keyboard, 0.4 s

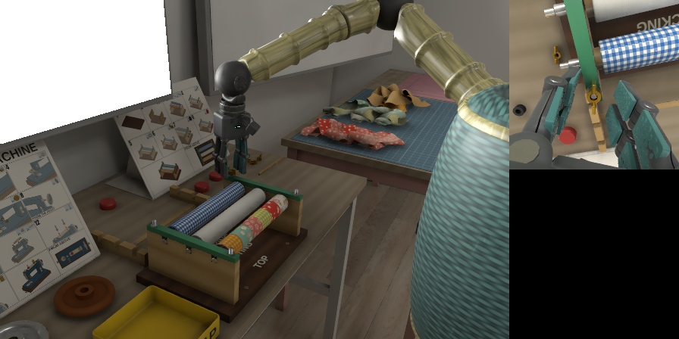R -40 495 1108, 0 100 0, -85 0 -53, 42. Base. Camera 1394, 2 41 91, 100 -4 0

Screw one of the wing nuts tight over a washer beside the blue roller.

> e36 x37
